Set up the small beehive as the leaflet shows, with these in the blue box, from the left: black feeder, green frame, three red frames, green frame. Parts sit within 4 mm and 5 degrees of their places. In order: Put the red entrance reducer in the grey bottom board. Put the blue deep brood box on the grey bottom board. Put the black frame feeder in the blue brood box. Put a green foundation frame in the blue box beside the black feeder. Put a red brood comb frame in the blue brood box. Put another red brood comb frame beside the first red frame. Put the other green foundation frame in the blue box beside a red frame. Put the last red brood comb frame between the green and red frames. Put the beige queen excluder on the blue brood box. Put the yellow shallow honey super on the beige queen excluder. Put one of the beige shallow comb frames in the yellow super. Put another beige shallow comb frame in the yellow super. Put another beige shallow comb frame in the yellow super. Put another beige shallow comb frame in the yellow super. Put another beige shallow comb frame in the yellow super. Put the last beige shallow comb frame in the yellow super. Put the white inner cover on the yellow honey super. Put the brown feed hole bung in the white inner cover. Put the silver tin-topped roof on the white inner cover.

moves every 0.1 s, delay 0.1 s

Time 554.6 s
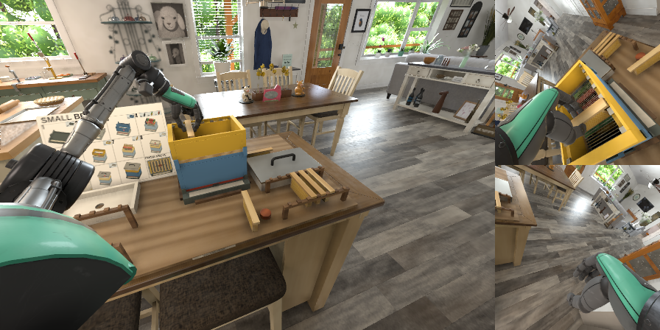C534 R632534252501600500551500586034t515522624i521572625m504572625r487572622l473574609e610532161 L449563406493599515406499465016t515469624i524438626m506438625r490457556l478458551e414549319 E531532

hold
hold
L500503500
L500507500
Le496499497
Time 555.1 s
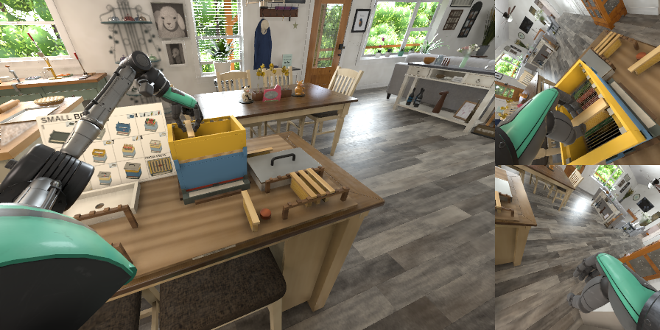C534 R632534252501600500551500586034t515522624i521572625m504572625r487572622l473574609e610532161 L449564406493599515407499464016t515469624i524438626m506438625r490457556l478458551e414550318 E531532

hold
hold
hold
L500500500t501494499m500503499
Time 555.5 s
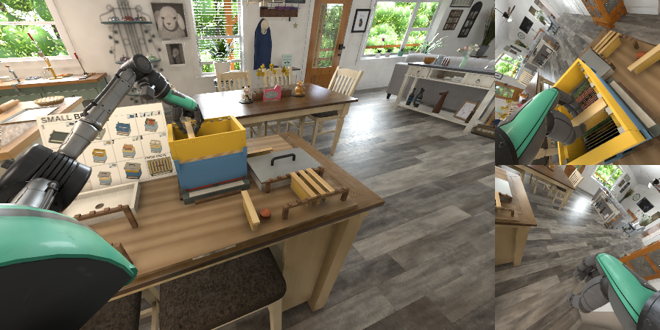C534 R632534252501600500551500586034t515522624i521572625m504572625r487572622l473574609e610532161 L449565406493599515407499464016t515469624i524438626m506438625r490457556l478458551e413549318 E531532

Lt500498500i500501500m500501500
Lt500501500i500499500m500499500
Lt500501500i500498500m500498500
Lt500502500i500498500m500498500
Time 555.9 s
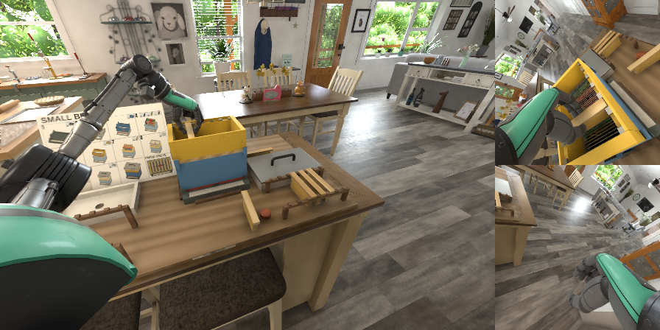C534 R632534252501600500551500586034t515522624i521572625m504572625r487572622l473574609e610532161 L449565406493599515407499464019t515471624i524437626m506436625r490457556l478458551e413549318 E531532

Lt500502500i500497500m500497500
Li500498500m500498500
Li500497500r500502504l500501503
Lr500501503
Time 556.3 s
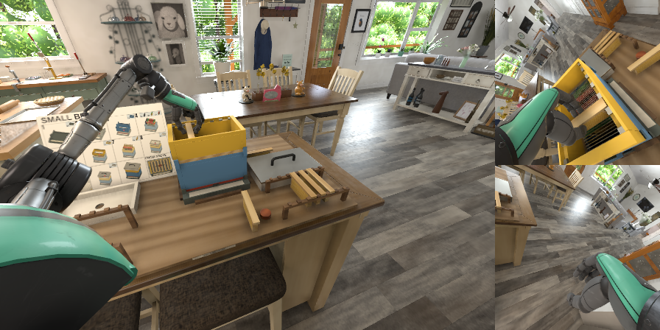C534 R632534252501600500551500586034t515522624i521572625m504572625r487572622l473574609e609532161 L449565406493599515407499464023t515472624i524434626m506434625r490457556l478458551e413549318 E531532

Li500499500r500502507l501502506
Lt500501500r500500504l501501503
L500499500m500499500r500500504
Lr500500502l500500502
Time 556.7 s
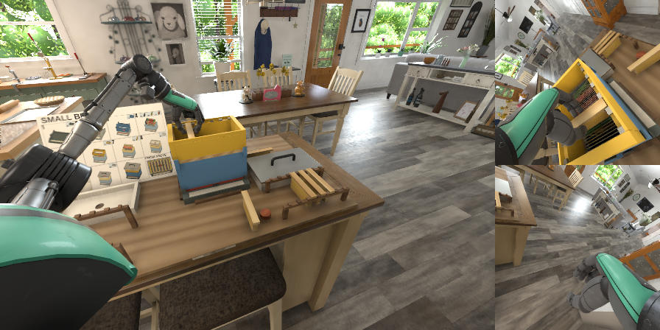C534 R632534252501600500551500586034t515522624i521572625m504572625r487572622l473574609e610532161 L449565406493599515407499464024t515473624i524433626m506434625r490459563l479460556e413549318 E531532

L500498500r500500502
L500496500r500500502
L500489500r500500502l500500502
L500481500r500501501
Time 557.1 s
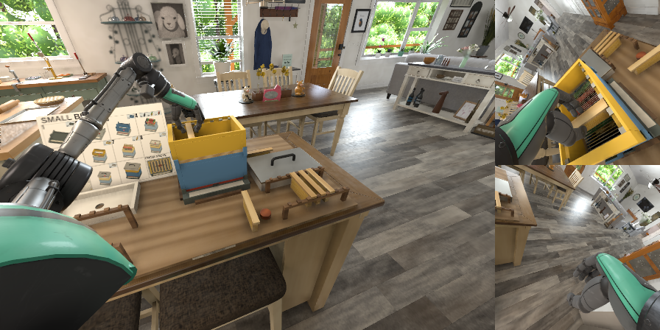C534 R632534252501600500551500586034t515522624i521572625m504572625r487572622l473574609e610532161 L449563406493599515407499464025t515473624i524433626m506433625r490459565l478460558e414548319 E531532

L500480499r500501501
L501484499
L500492500
L500497500
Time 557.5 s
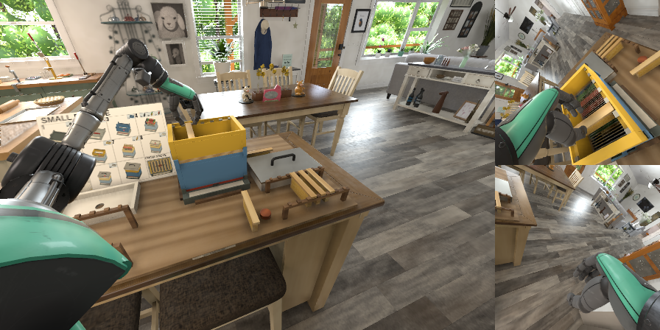C534 R632534252501600500551500586034t515522624i521572625m504572625r487572622l473574609e609532161 L449556406493599515407499464025t515473624i524433626m506433625r490460566l478460559e416546320 E531532

hold
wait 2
R500497499e499496499 L500497500
R500491499e498487497 L499490500e504495500
R500482499e496477495 L499482499e506489501
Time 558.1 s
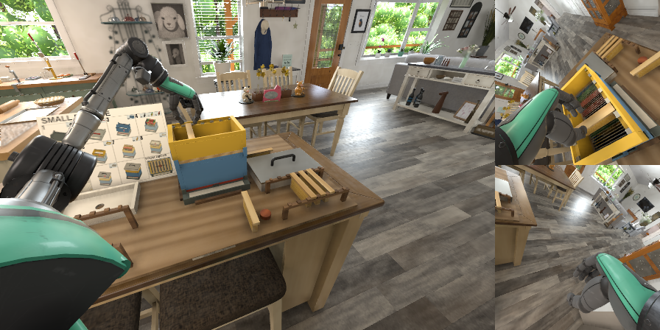C534 R632534252501600500551500586034t515522624i521572625m504572625r487572622l473574609e609532160 L449555406493599515407499464025t515473624i524433626m506433625r490460566l478460559e417546321 E531532

R499476499e498474497 L500477499e508485502
R499476500e500476500 L500476500500500500500e508483502
R500481501e499479499 L500481500e506484501
R501483501e498479497 L500483501e504484500
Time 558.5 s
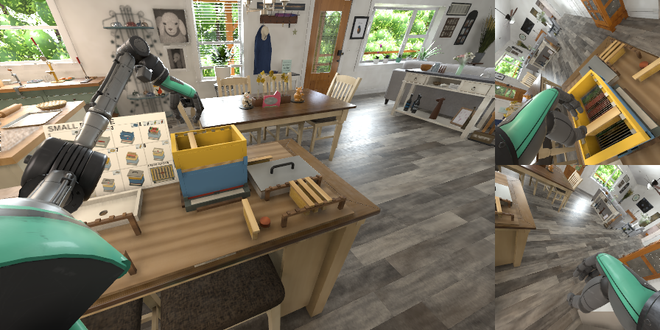C533 R633532254500600500551500586034t515522624i521572625m504572625r487572622l473574609e610529162 L450554407493599515407499464025t515473624i524433626m506433625r490460566l478460559e421547324 E531532

R500483500e498479497 L501485501e504485500
R500484500e498479497 L500485500e504486500
R500484500e497478496 L500485500e504485500
R500488500e494474493 L500488500e503487499
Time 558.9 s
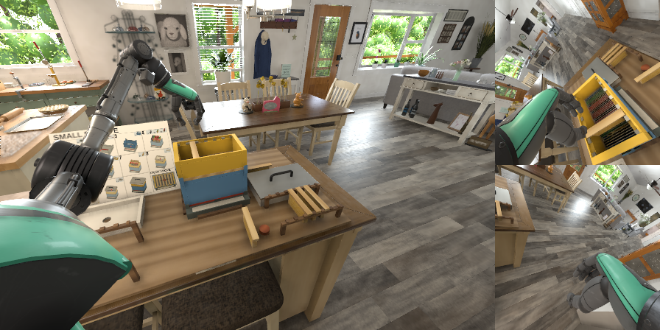C532 R634533255500600500551500586034t515522624i521572625m504572625r487572622l473574609e610528162 L451555409493599515407499464025t515473624i524433626m506433625r490460566l478460559e423549325 E531532

Re494481493 Le503494499
hold
hold
hold
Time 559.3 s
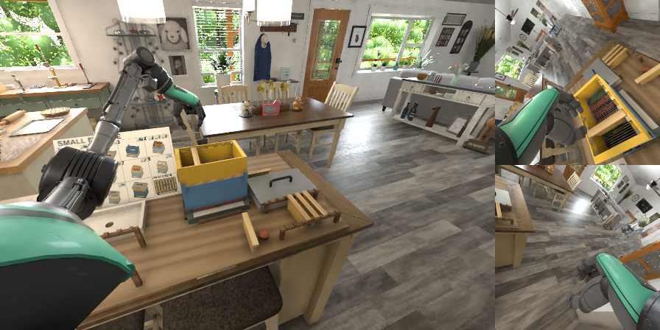C532 R634536255500600500551500586034t515522624i521572625m504572625r487572622l473574609e608527160 L451558409493599515407499464025t515473624i524433626m506433625r490460566l478460559e424551325 E531532

hold
L507503493t500503500i500497500m500497500
L515509485t500504500
L523515477500501500500
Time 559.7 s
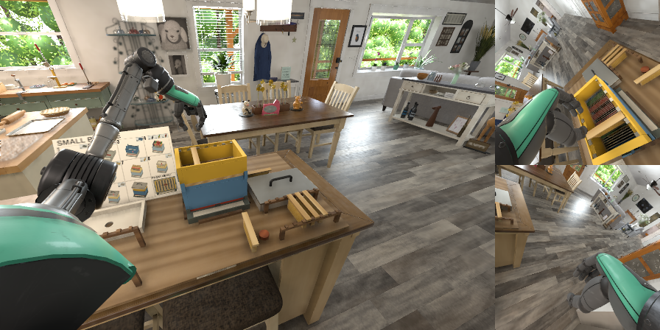C532 R634536255500600500551500586034t515522624i521572625m504572625r487572622l473574609e608527160 L454560406493599516407499464029t515475624i524431626m506431625r490460566l478460559e422554323 E531532

L529518471500502500500
L532520469
L533520468500502499500
L533520468
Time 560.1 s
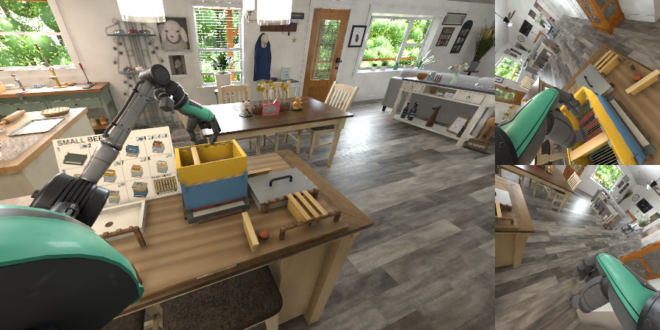C532 R634536255500600500551500586034t515522624i521572625m504572625r487572622l473574609e608527160 L468568393493598516406499467032t515477624i524430626m506430625r490460566l478460559e418565317 E531532

L533521468499502500500
L533521469499502500500
L533521469
L532520469500501500500
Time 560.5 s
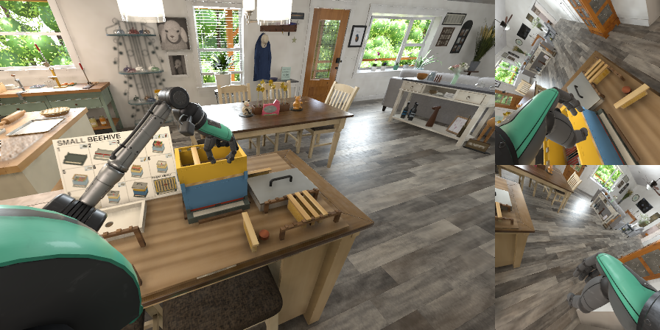C532 R634535255500600500551500586034t515522624i521572625m504572625r487572622l473574609e609527160 L483578380493598516405499469032t515477624i524430626m506430625r490460566l478460559e417572312 E531532

L532520468500502499500
L532522469500502499500
L530526471500502500500
L524533477
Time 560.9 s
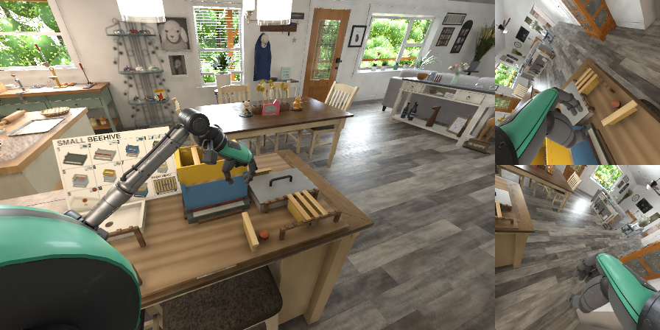C532 R634535255500600500551500586034t515522624i521572625m504572625r487572622l473574609e609527160 L497588366494598517404499471032t515477624i524430626m506430625r490460566l478460559e418579308 E531532

L517541484
L509546492
L502548497
L499546499
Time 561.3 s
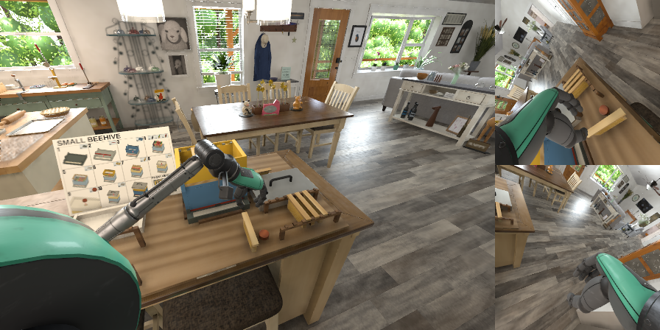C532 R634536255500600500551500586034t515522624i521572625m504572625r487572622l473574609e608527160 L501607362494598517404499472032t515477624i524430626m506430625r490460566l478460559e417585301 E531532

L499540500
L500529500
L500518499
L500508500
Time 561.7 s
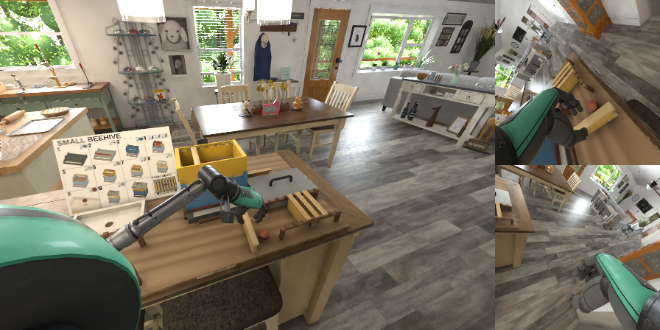C532 R634535255500600500551500586034t515522624i521572625m504572625r487572622l473574609e608527160 L501621362494598517404499472032t515477624i524430626m506430625r490460566l478460559e417588297 E531532

hold
hold
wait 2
L500508501500501500500
L501516502
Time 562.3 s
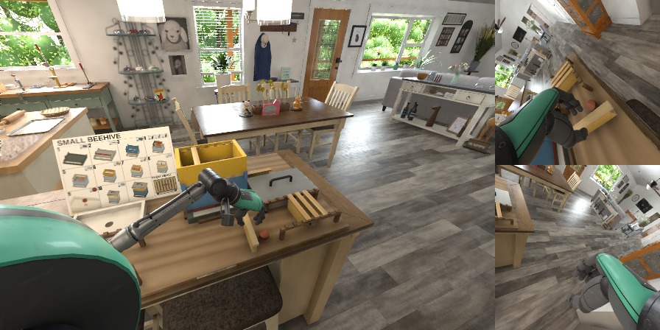C532 R634535255500600500551500586034t515522624i521572625m504572625r487572622l473574609e608527160 L501621362494598517404499472032t515477624i524430626m506430625r490460566l478460559e417588296 E531532

L501518502500501500500
L500514501
L500508500
hold
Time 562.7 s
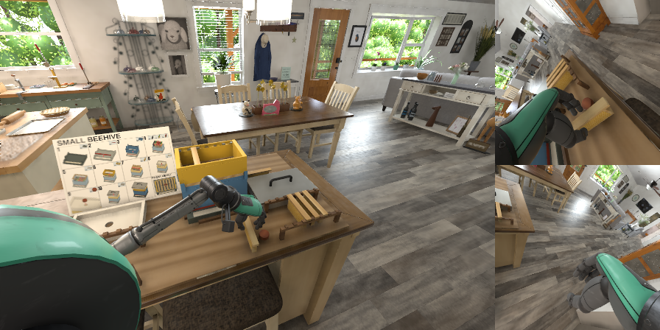C532 R634535255500600500551500586034t515522624i521572625m504572625r487572622l473574609e608527160 L501628362494598517404499473032t515477624i524430626m506430625r490460566l478460559e418590295 E531532

hold
hold
Lt500494500i500506500m500505500
Lm500510500
Li500507500m500505500
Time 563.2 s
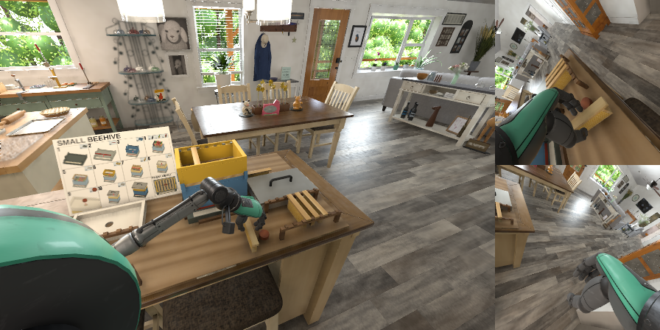C532 R634535255500600500551500586034t515522624i521572625m504572625r487572622l473574609e608527160 L502629362495598517404499473027t515475624i524433626m506432625r490460566l478460559e418590295 E531532

Lt500495500i500506500m500505500
Lt500496500
Lt500496500m500503500
Lt501497499i499503499m500501499
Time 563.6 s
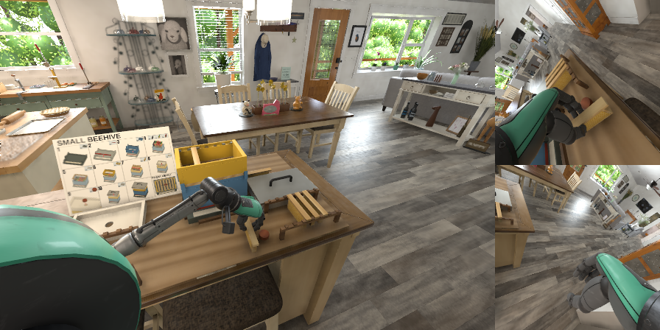C532 R634535255500600500551500586034t515522624i521572625m504572625r487572622l473574609e608527160 L502629362495598517404499473017t515471625i524438626m506438626r490460566l478460559e418590295 E531532

Lt501492497i499505498m500503498r500500497l501500498
hold
Lt501490498i499506499m500504499r500500497l501499497
Lt501491498i499506498r500500497
Ll501500498
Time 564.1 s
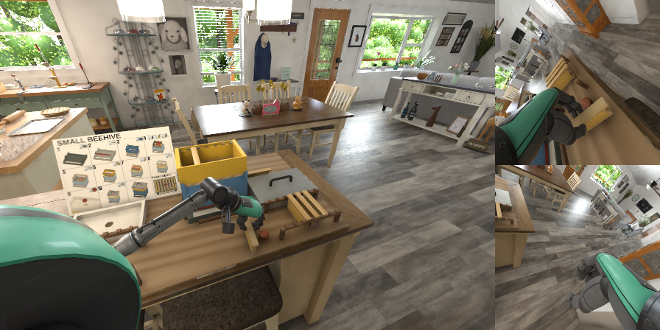C532 R634535255500600500551500586034t515522624i521572625m504572625r487572622l473574609e609527160 L502629362495598517404499473016t515470624i524439626m507438625r490460563l479460557e418590295 E531532

Lr500500497l500500498
L500495500
L500486500r500499497l500500498
L499477501
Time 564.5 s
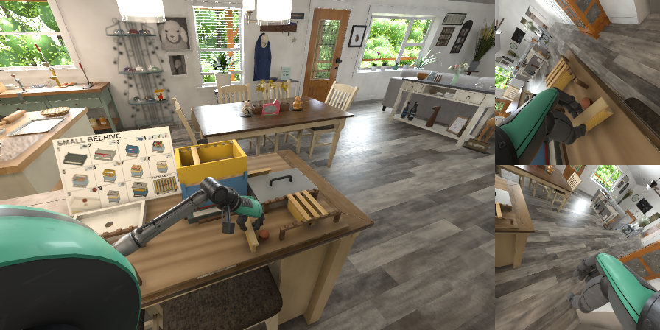C532 R634535255500600500551500586034t515522624i521572625m504572625r487572622l473574609e608527160 L502627362495598517404499473016t515470624i524439625m507439625r490460560l479460554e417589296 E531532

L498473502r500499497l500499498
L496469505
L493463511
L490459516499499500500r500499499l500499498e503490515
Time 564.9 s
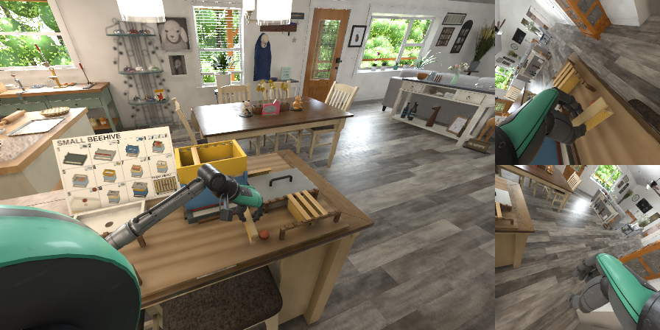C532 R634535255500600500551500586034t515522624i521572625m504572625r487572622l473574609e608527160 L500615364495598517404499473016t515470624i524439625m507439625r490459557l478459552e417585300 E531532

L489456518
L489454519
L489453520500499500500r499499499
L488453519
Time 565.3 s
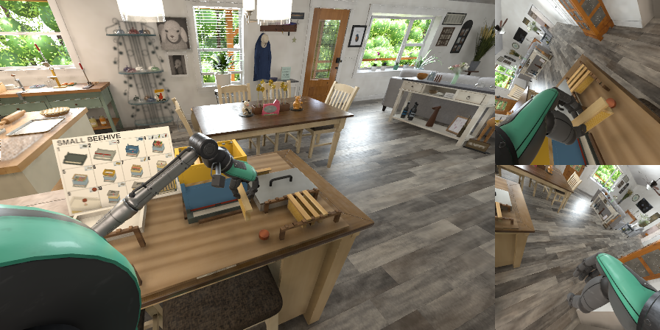C532 R634535255500600500551500586034t515522624i521572625m504572625r487572622l473574609e609527160 L496595372495598516404499472016t515470624i524439625m507439625r490458556l478458551e419579308 E531532

L488453518
R500500500 L488453519
L488453519500499500500
L488454520
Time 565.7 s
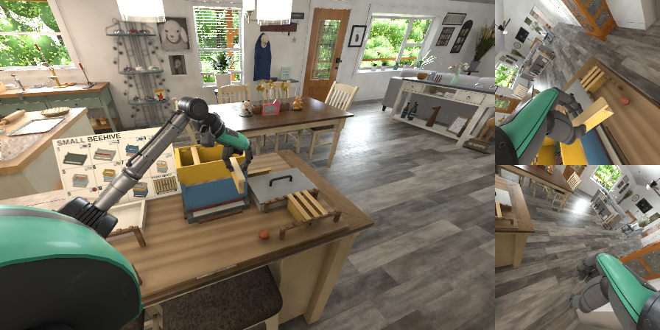C532 R634535255500600500551500586034t515522624i521572625m504572625r487572622l473574609e609527160 L490575380494599516404499471016t515470624i524439625m507439625r490457556l478458550e422570317 E531532

L487456521
L484465526501499500500
L479481534501498500500
L476498540
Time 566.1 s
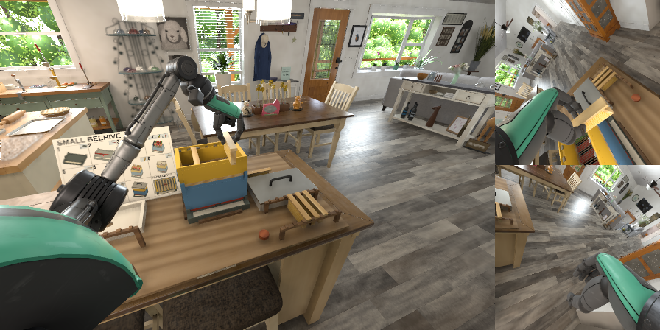C532 R634535255500600500551500586034t515522624i521572625m504572625r487572622l473574609e608527161 L483558391494598516405499470016t515470624i524439625m507439625r490457556l478458550e427560324 E531532

L475511541500498500500
L475519539
L477519536501499501500
L482516529
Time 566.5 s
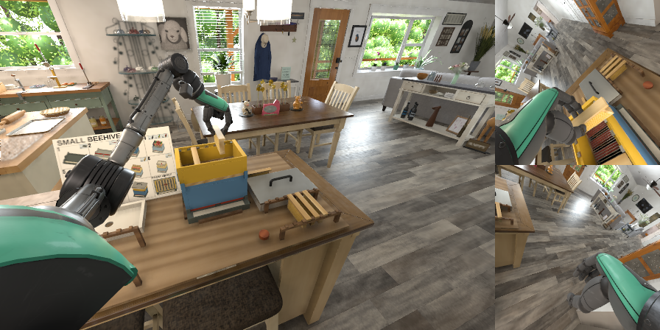C532 R634535255500600500551500586034t515522624i521572625m504572625r487572622l473574609e609527160 L472563408494599515405499468016t515470624i524439625m507439625r490457556l478458550e432555327 E531532

L488510519501499500500
L494506510i500505499m499505498
L498502504
L499500501
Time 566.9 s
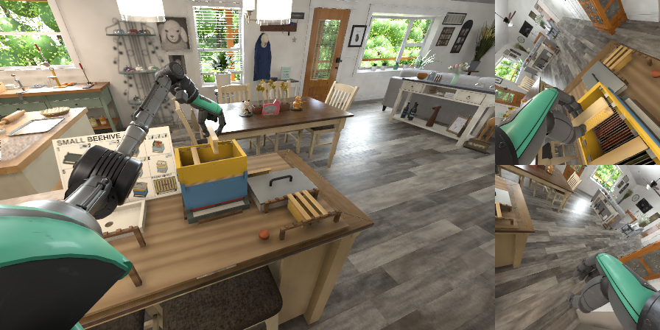C532 R634535255500600500551500586034t515522624i521572625m504572625r487572622l473574609e609527160 L468567415494599516406499467016t515470624i524439626m506439625r490457556l478458550e434552328 E531532

hold
hold
hold
L500506500501499501500
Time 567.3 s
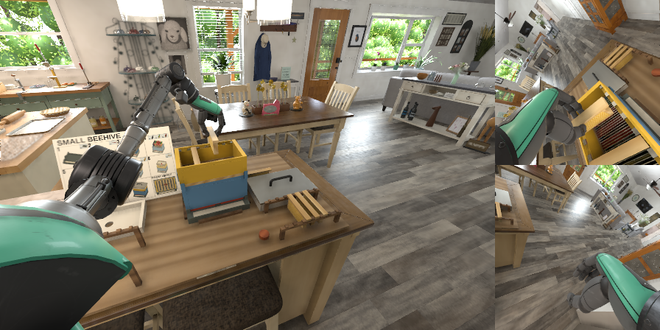C532 R634535255500600500551500586034t515522624i521572625m504572625r487572622l473574609e609527160 L468567415494599516406499467016t515470624i524439626m506439625r490457556l478458550e434553328 E531532

L500513501501498501500
L500522500
L500527500
L500527500
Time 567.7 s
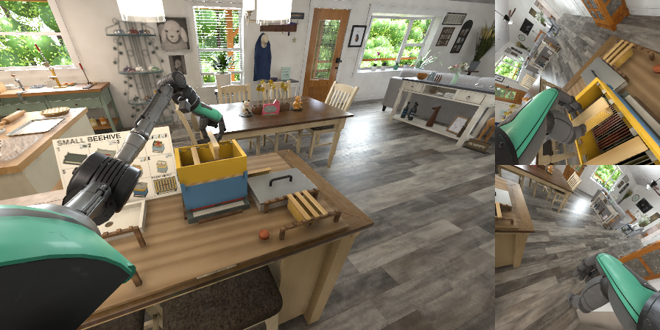C532 R634535255500600500551500586034t515522624i521572625m504572625r487572622l473574609e609527161 L468576415492598517406499465016t515470624i524439626m506439625r490457556l478458550e432557326 E531532

L500522500
L500516500
L500511500
L500506499
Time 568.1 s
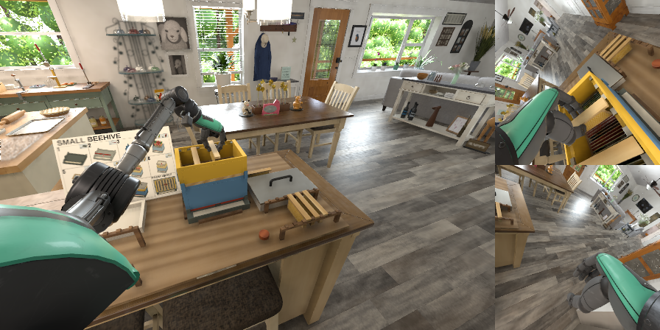C532 R634535255500600500551500586034t515522624i521572625m504572625r487572622l473574609e609527160 L468583416493598517406499465016t515470624i524439626m506439625r490457556l478458550e431561325 E531532

hold
hold
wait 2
L500503500
L500506500
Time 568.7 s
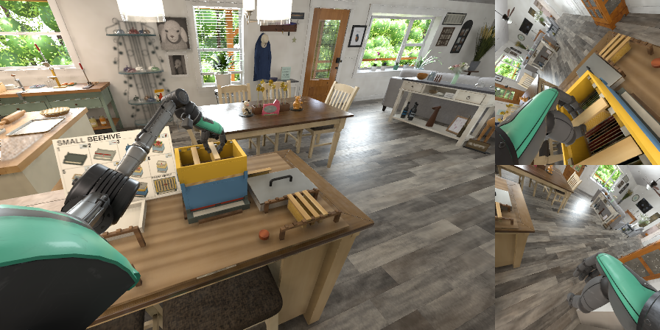C532 R634535255500600500551500586034t515522624i521572625m504572625r487572622l473574609e609527160 L468584415493598517406499465016t515470624i524439626m506439625r490457556l478458550e431561325 E531532

L500505500
hold
hold
hold
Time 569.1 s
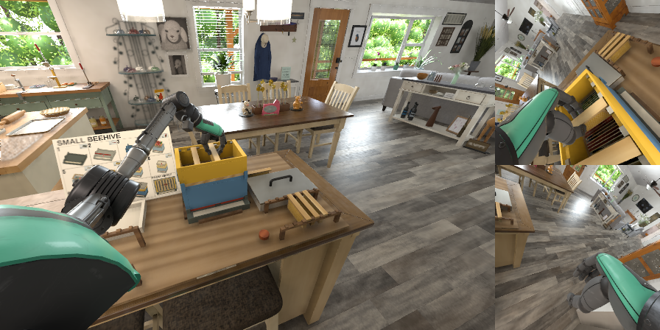C532 R634535255500600500551500586034t515522624i521572625m504572625r487572622l473574609e609527160 L468586416493598517406499465016t515470624i524439626m506439625r490457556l478458550e431562324 E531532

Lt500495499i499503499m500502499
Lt501500500i500500501m500501500
Lt500501500i500499500m500499500
Lt500502500i500498500m500498500
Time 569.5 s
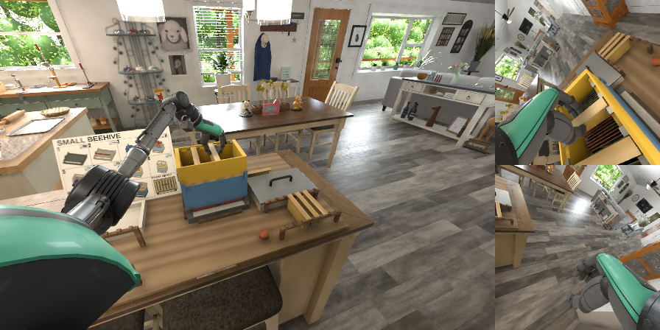C532 R634535255500600500551500586034t515522624i521572625m504572625r487572622l473574609e609527160 L468586416493598517406499465017t515471625i524438627m506438625r490457556l478458550e431562324 E531532

Lt500502500i500498499m500497500
Lt500502500i500497500m500497500
Lt500502500i500496500m500497500r500501501l500501501
Lt500501500i500496500r500501502l501503503
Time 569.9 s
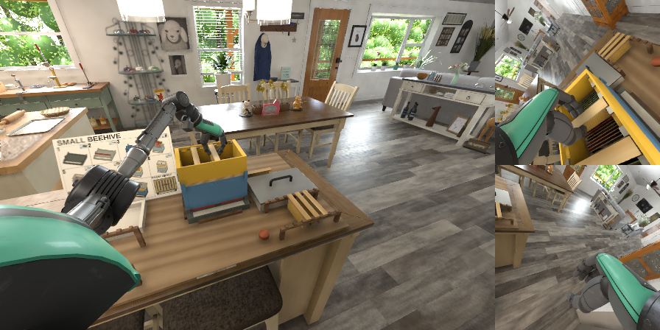C532 R634535255500600500551500586034t515522624i521572625m504572625r487572622l473574609e609527160 L468586416493598517406499465022t515473625i524436626m506435625r490457556l478458550e431562324 E531532

Lm500498500r500500505l500502504
Lt500499500r500501504l501502506
Li499500500r500501507
Ll501500504
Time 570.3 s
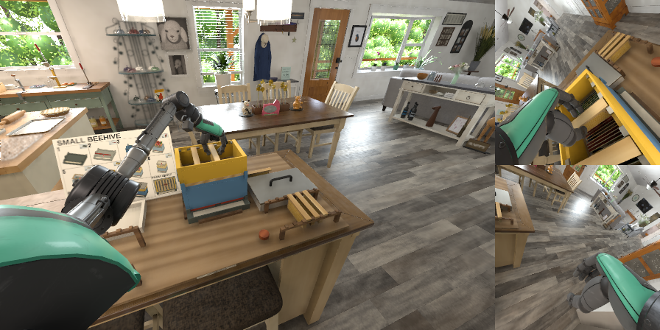C532 R634535255500600500551500586034t515522624i521572625m504572625r487572622l473574609e609527160 L468586416493598517406499465026t515474625i524433626m506433625r490459560l478461556e431562324 E531532

Lr500501504
Lr500500502l500500502
L500499500
L500498500
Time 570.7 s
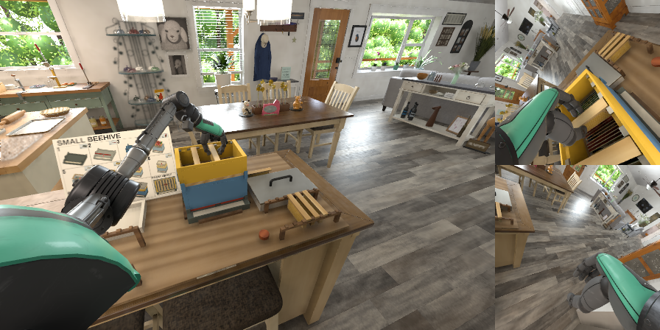C532 R634535255500600500551500586034t515522624i521572625m504572625r487572622l473574609e609527160 L468586416493598517406499465025t515473625i523433626m506433625r490460566l478461559e431562324 E531532

L500492500
L500484500
L500480500
L500482499
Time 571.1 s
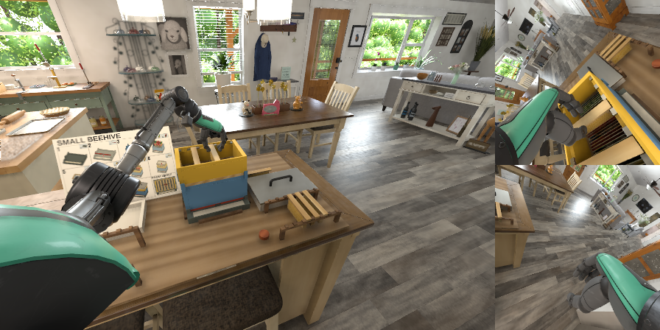C532 R634535255500600500551500586034t515522624i521572625m504572625r487572622l473574609e609527160 L468580416492598517406499465025t515473625i523433626m506433625r490460566l478461559e431559325 E531532

L500487499
L500494500
hold
hold
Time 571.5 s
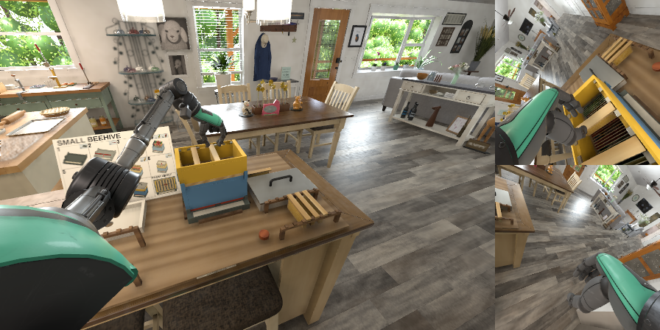C532 R634535255500600500551500586034t515522624i521572625m504572625r487572622l473574609e609527160 L468577415492598517406499465025t515473625i523433626m506433625r490460566l478461559e432558326 E531532

hold
hold
L500489500i500501500m500501500
L500479500
L500478500
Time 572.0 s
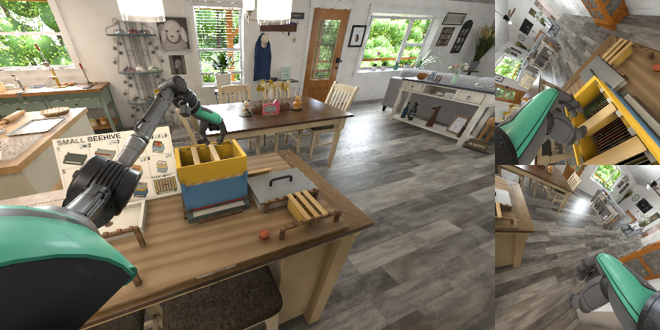C532 R634535255500600500551500586034t515522624i521572625m504572625r487572622l473574609e609527160 L468572416493598517406499465024t515473625i523434626m506434625r490460566l478461559e433556327 E531532

L500484499
L500491500
hold
hold
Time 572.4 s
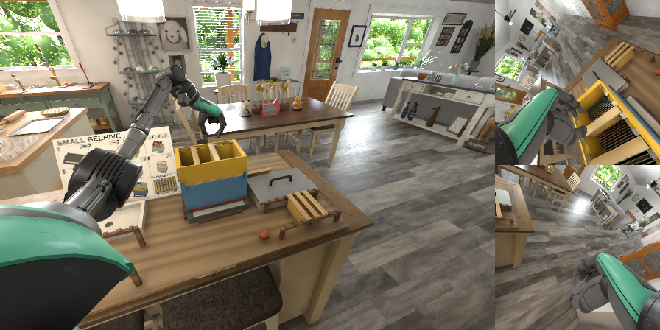C532 R634535255500600500551500586034t515522624i521572625m504572625r487572622l473574609e609527160 L468568416493598517406499465024t515473625i523434626m506434625r490460566l478461559e433554328 E531532

hold
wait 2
B503497501
B508492504
B513486507
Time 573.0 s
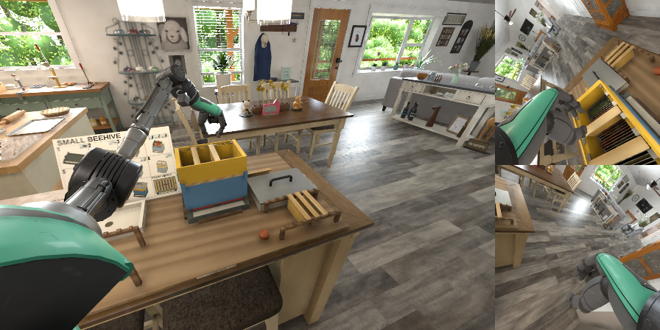C532 R634535255501600500551500586034t515522624i521572625m504572625r487572622l473574609e611527161 L468568416493598517406499465024t515473625i523434626m506434625r490460566l478461559e435554328 E531532

B518480510
B524474512
B529470514
B533466517
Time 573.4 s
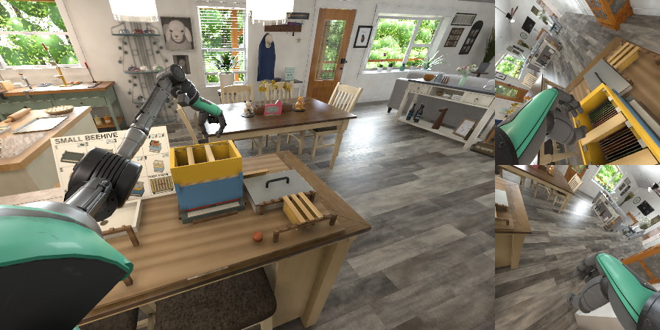C532 R634535255501600500551500586034t515522624i521572625m504572625r487572622l473574609e612527162 L468568416493598517406499465024t515473625i523434626m506434625r490460566l478461559e436554328 E531532

B536463519
B539460520
B541457521
B543456522
